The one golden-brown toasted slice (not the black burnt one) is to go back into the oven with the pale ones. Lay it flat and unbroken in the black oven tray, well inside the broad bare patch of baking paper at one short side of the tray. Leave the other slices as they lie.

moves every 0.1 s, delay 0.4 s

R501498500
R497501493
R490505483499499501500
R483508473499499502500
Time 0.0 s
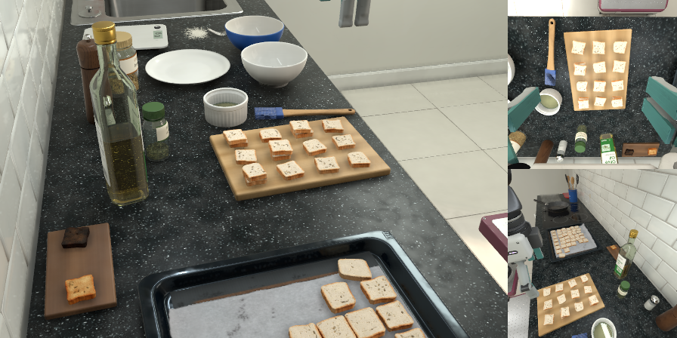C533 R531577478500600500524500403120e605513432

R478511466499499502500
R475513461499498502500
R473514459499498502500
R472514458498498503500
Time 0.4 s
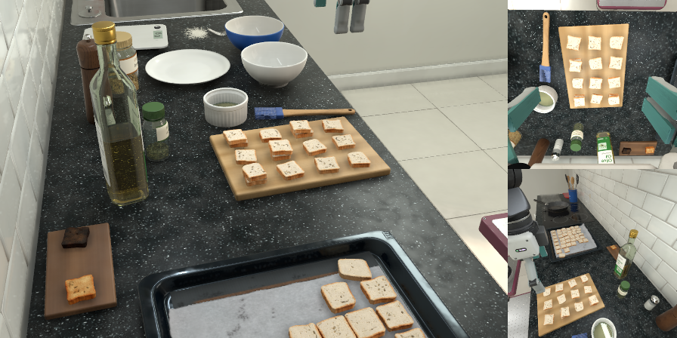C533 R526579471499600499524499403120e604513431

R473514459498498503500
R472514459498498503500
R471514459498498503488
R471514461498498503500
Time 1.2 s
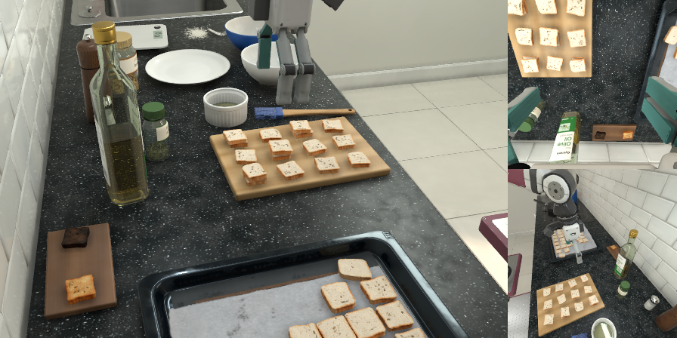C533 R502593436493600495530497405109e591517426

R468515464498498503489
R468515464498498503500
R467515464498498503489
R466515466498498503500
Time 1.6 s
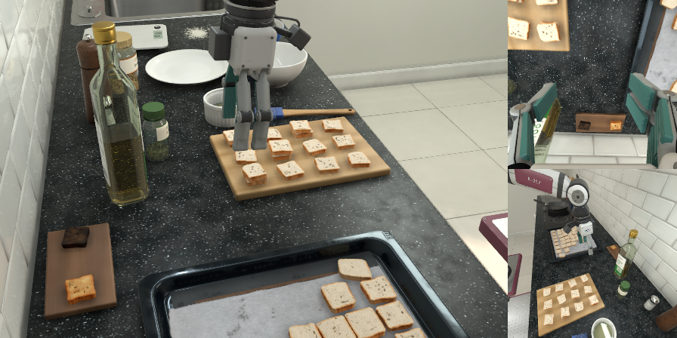C533 R488601419490599493533496406088e580522423

R464516467498498503489
R464516469499498503500
R463516471499499503500
R460516474498499503500
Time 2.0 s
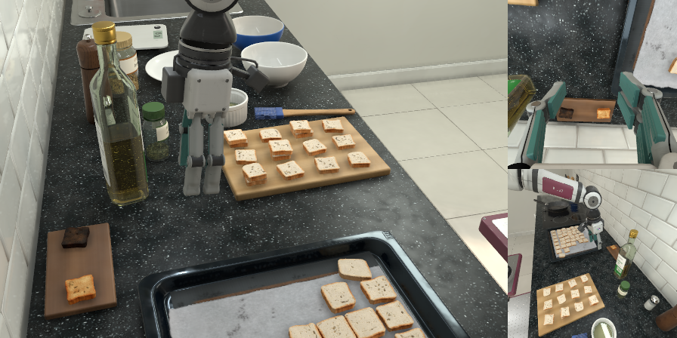C533 R473608403487599490536495407067e567531418

R459517478498499503500
R463515483499499502500
R469511489
R480506495
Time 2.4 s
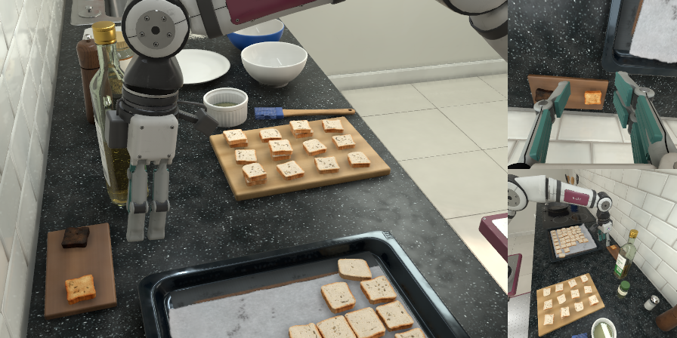C533 R456616390484598488538495408056e552545412

R492502499
hold
hold
hold
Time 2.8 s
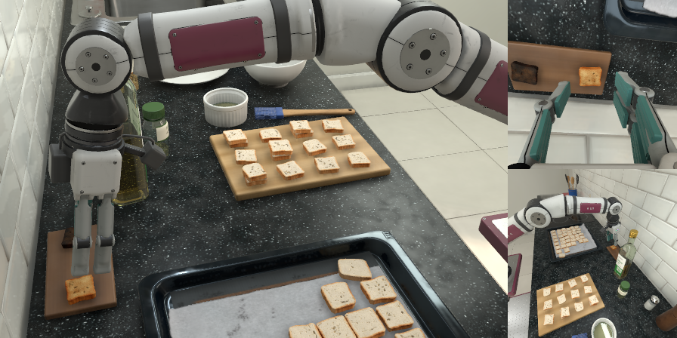C533 R443622384483598487539494408056e540566408

hold
hold
R501496501
R502496501
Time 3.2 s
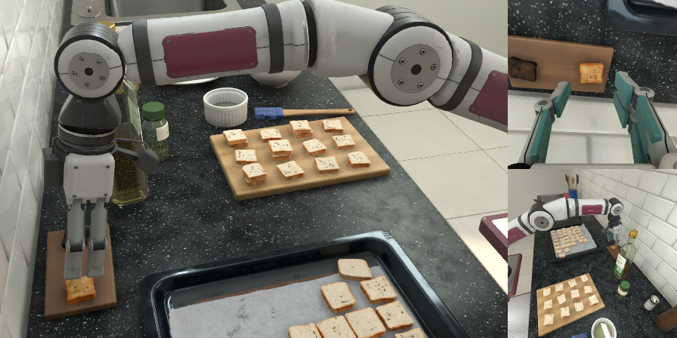C533 R442622384482597487539495408056e540566408

hold
hold
hold
R498508498501500499496
R495518496501499499500
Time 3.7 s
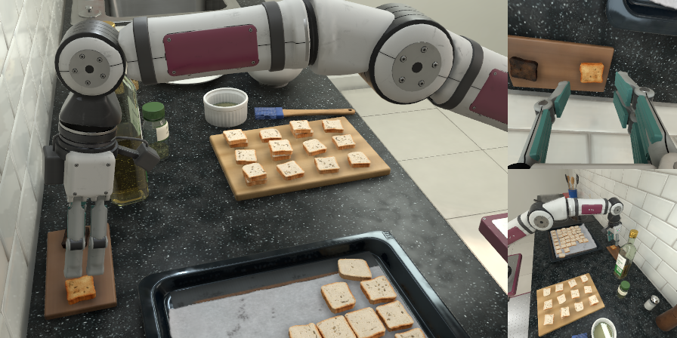C533 R443621384482597487539495408056e540565408

R494523496501499499500
R495518498
R497515499
R498510500
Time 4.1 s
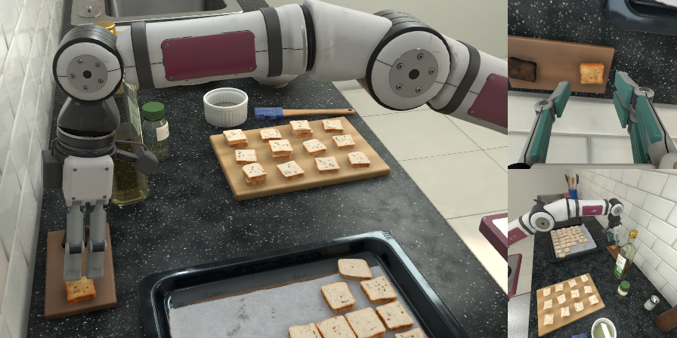C533 R441626383483598488540495408052e538570407

R500504500
hold
R501497500
hold
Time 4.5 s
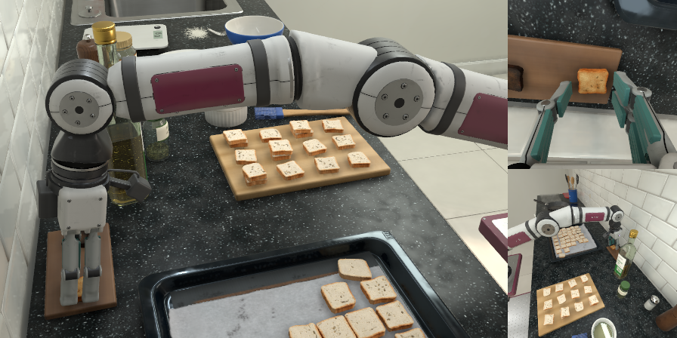C533 R439633382484598488540495408052e536576406

hold
R501499500
R501500500500500500482
hold
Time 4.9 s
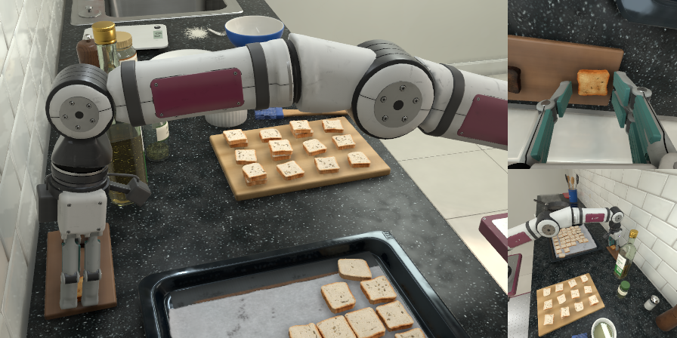C533 R439633382484598488540495408052e536576406

R501499500
hold
R501499500500500500497
hold
hold
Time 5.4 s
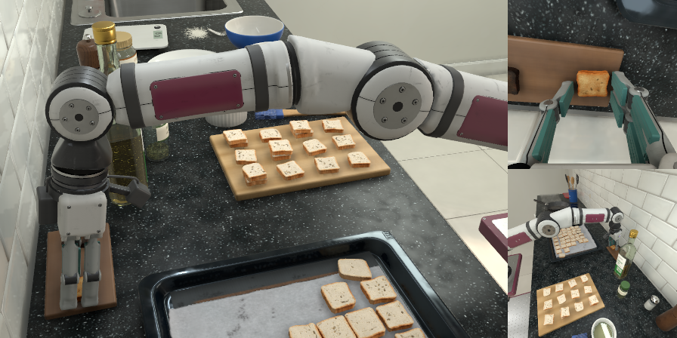C533 R439634382484598488540495408034e536577406

hold
hold
R502494500
R504489500
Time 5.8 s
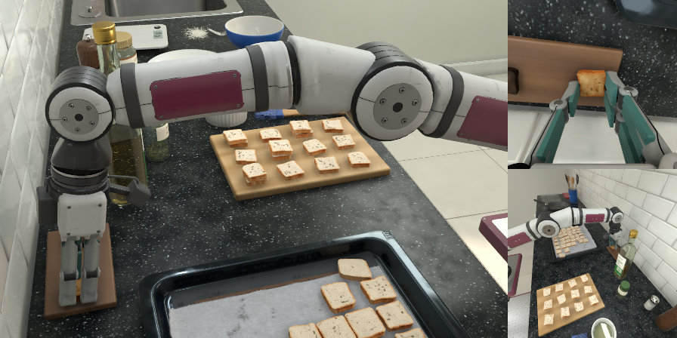C533 R439634382484598488540495408032e535577406

R507483500
R510480499
R511479498
R512482497
R508489499
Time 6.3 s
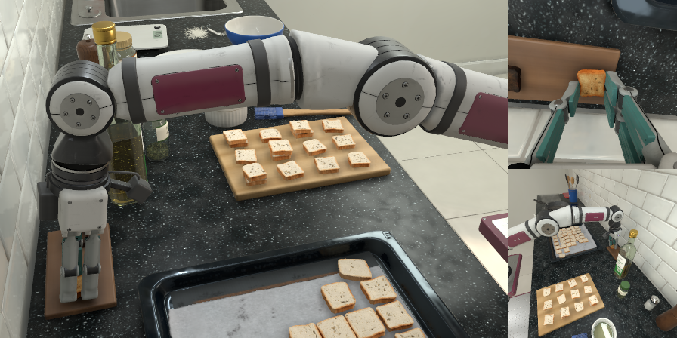C533 R441631382484598488540495408032e537573406

hold
hold
hold
R512494498500501500500
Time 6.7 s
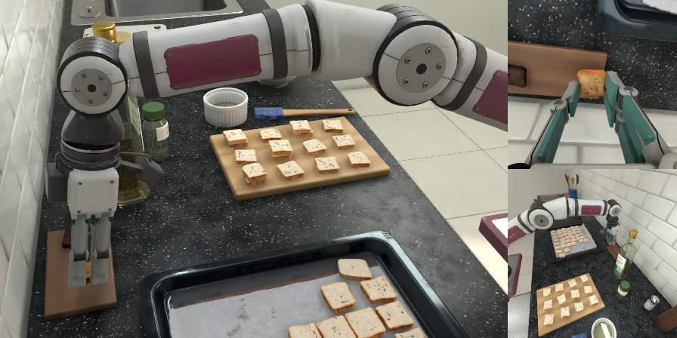C533 R445624381483598488540495408032e541564406

R524490496
R536486494500502500500
R543489493500503500500
R548489492500503500500
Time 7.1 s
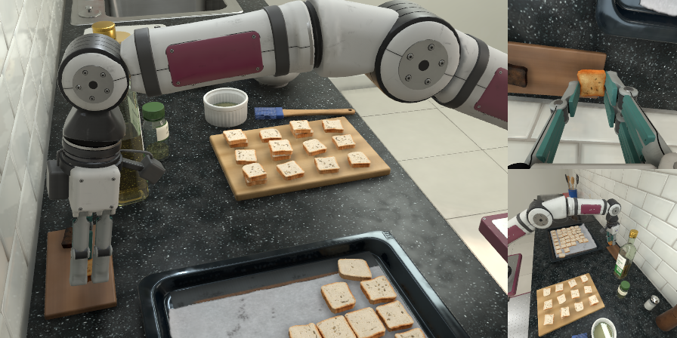C533 R446624381484598488539495408032e542561406

R550492493500503500500
R549495493500503499500
R547497493500503499500
R543500494500503499500
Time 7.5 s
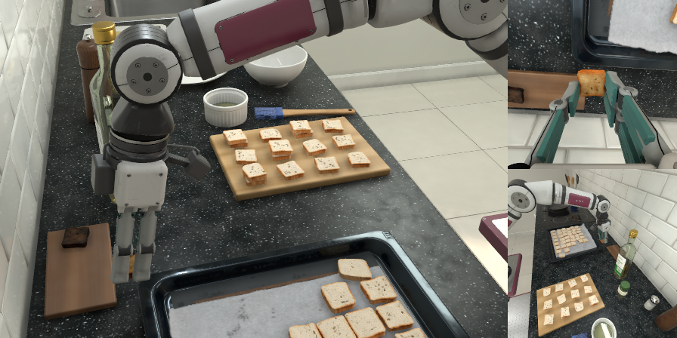C533 R464619378483598488536495407032e557540406

R539504495
R532511495500502499500
R525516497
R515519498
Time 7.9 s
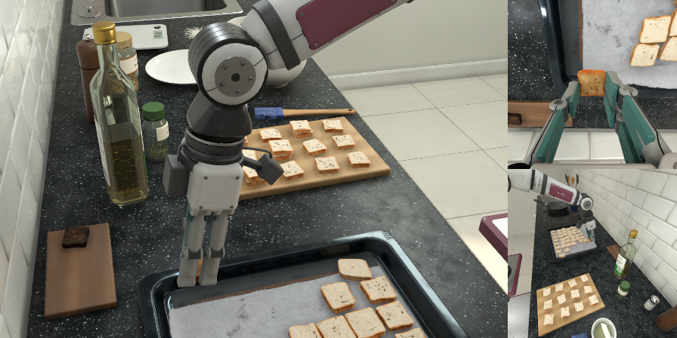C533 R484619375482598489531495405032e573527406

R508519499500500500500
R504518500
R502514501
R501511501
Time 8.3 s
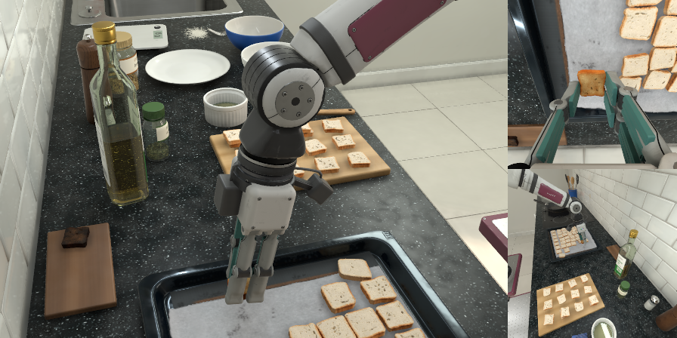C533 R494626373482598489529495404032e578524405

R501507500
R501503500
hold
R501498501
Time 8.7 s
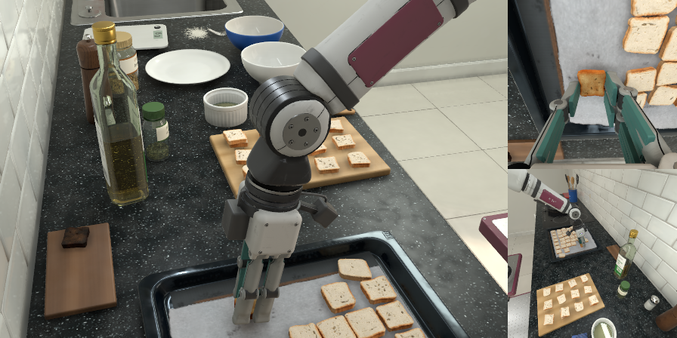C533 R495633373482598490529495404032e575526405

hold
R501498501500500500516
hold
hold
hold
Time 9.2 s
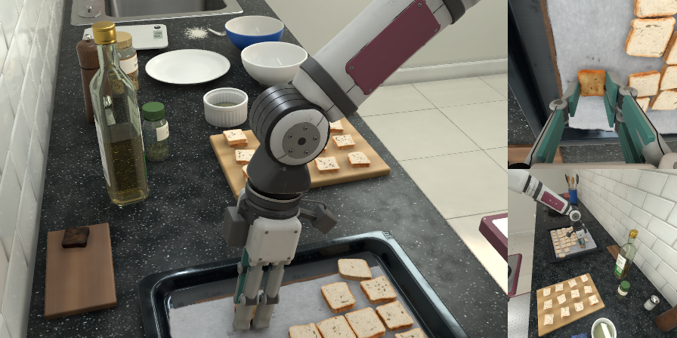C533 R495635373483598490529495404032e575526404

R501497500
R501490500
R501482500500500500540
R502472501500500500540
R503465501500500500540
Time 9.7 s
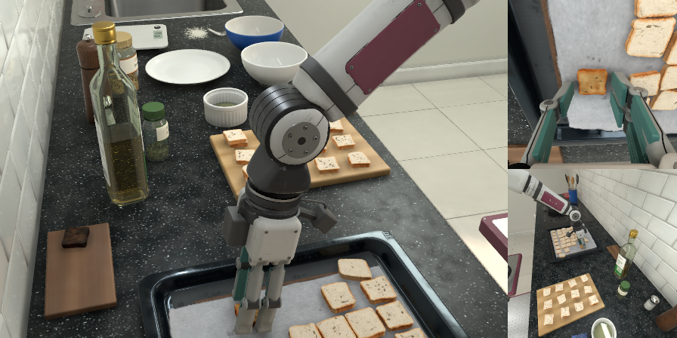C533 R495635373483598490529495404048e575526404

R506456502500500500540
R508455503500500500532
R509459504
R510468504
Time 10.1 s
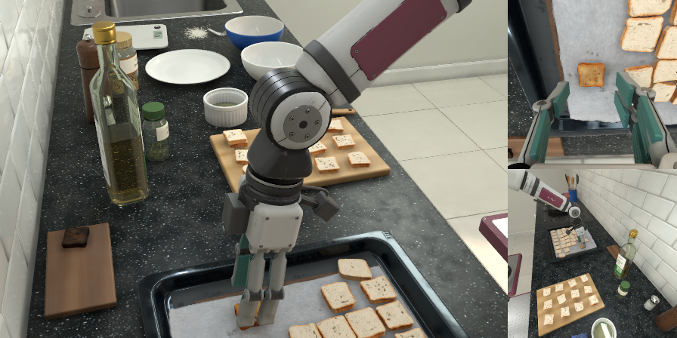C533 R495626373483598490529495404082e580523406

R506482502
hold
R501499501
hold
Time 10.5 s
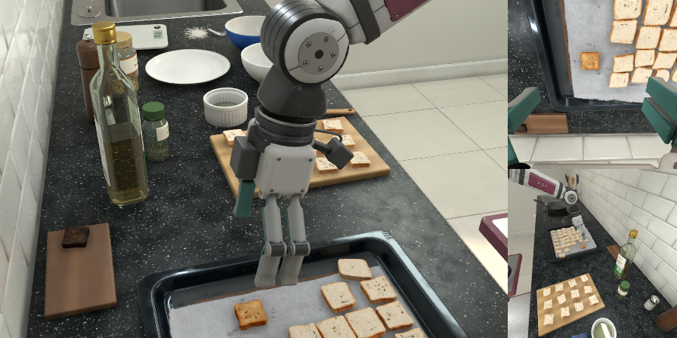C533 R499608375482598489529495404120e588518408

hold
hold
R501498500
hold
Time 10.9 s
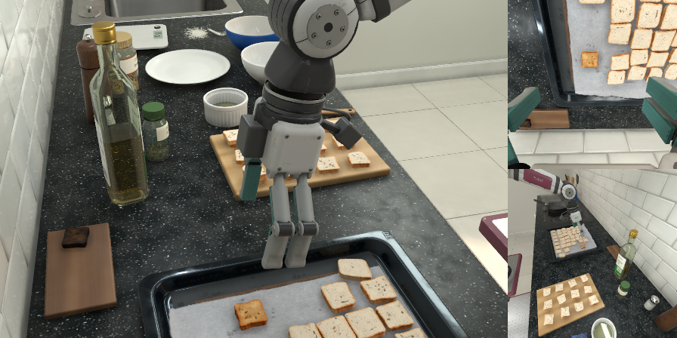C533 R500606375483598489529495404120e589518409

hold
hold
hold
hold
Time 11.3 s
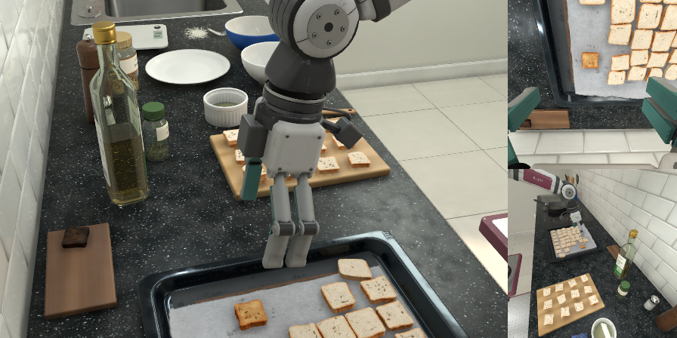C533 R500606375483598489529495404120e589518409

hold
hold
hold
hold
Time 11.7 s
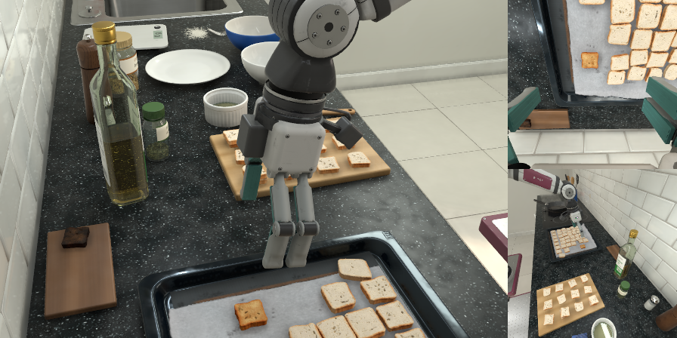C533 R500606375483598490529495404120e589518409

done
